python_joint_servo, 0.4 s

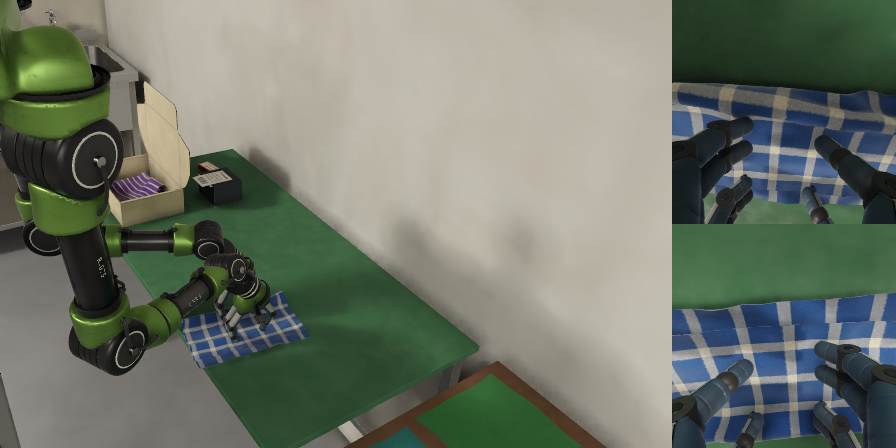R joints -28 -1 88 -21 -52 -136, 483 -32 34, 1 12 -99, -99 11 0, 54, tips 0 -36 145, 12 35 146, -12 35 147. L joints -23 -1 88 -7 -48 -159, 493 41 35, -2 -12 -99, 99 -12 -1, 54, tips 0 36 145, 12 -35 146, -12 -35 146. Torso joints 795. Base. Camera -82 -1055 1071, 53 67 -52, 81 -57 9
right.servo_j([-0.481, -0.019, 1.541, -0.371, -0.905, -2.368])
right.gripper.move(0.054)
right.move_thumb(0.000, -0.036, 0.145)
right.move_index(0.012, 0.035, 0.146)
right.move_middle(-0.012, 0.035, 0.147)
left.servo_j([-0.397, -0.009, 1.534, -0.119, -0.829, -2.770])
left.gripper.move(0.054)
left.move_thumb(0.000, 0.036, 0.145)
left.move_index(0.012, -0.035, 0.146)
left.move_middle(-0.012, -0.035, 0.146)
torso.move(0.795)
base.move(0.000, 0.000, 0.000)

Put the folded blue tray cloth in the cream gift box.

right.servo_j([-0.482, -0.014, 1.499, -0.385, -0.868, -2.346])
right.gripper.move(0.055)
right.move_thumb(0.000, -0.037, 0.146)
left.servo_j([-0.397, -0.004, 1.490, -0.124, -0.788, -2.762])
left.gripper.move(0.055)
left.move_index(0.012, -0.036, 0.147)
left.move_middle(-0.012, -0.036, 0.146)
